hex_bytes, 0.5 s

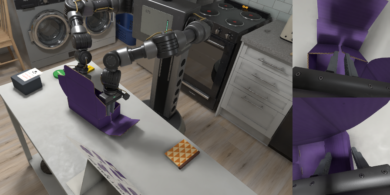R -296 850 986, -11 90 -42, -81 16 56, 55. L -115 844 865, -5 100 -6, -63 -8 -77, 18. Camera 918, 5 65 76, 100 -8 0

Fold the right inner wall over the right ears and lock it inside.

76083993B60180280C8057FE800800800800801D3E
